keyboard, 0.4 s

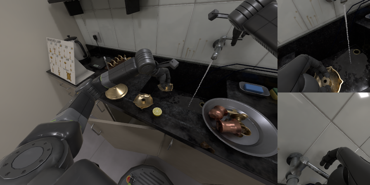R 449 176 480, 39 87 31, 67 -50 55, 40, tips 15 20 124, 24 74 125, 6 74 125, -10 40 66, -22 39 59. L 121 359 386, 24 96 -14, -51 0 -86, 15, tips 14 -31 124, 25 -60 125, 7 -63 125, -10 -43 56, -22 -42 51. Base. Head 30 38. Camera 445, -6 72 69, 100 8 0

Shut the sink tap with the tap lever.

R> x10 thumb 0 5 0 index 0 -4 0 middle 0 -5 0 L> x15
